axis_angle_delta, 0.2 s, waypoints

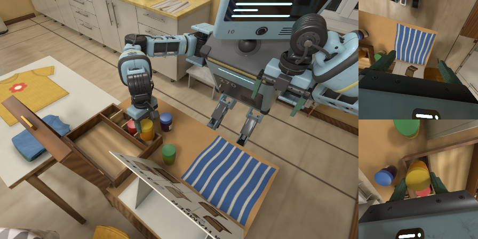R 573 -174 136, 1 -1 -100, 100 -1 1, 59. L 380 206 346, 0 0 -100, 0 100 0, 110. Base. Camera 904 248 757, -53 -40 -75, -62 79 2

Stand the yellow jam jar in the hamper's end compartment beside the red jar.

right position: 0.0 0.0 -2.9; rotation: 0.77 -0.59 -0.25 0.1; gripper: 4.9
left position: 0.0 0.0 0.0
base: 0.0 0.0 0.0
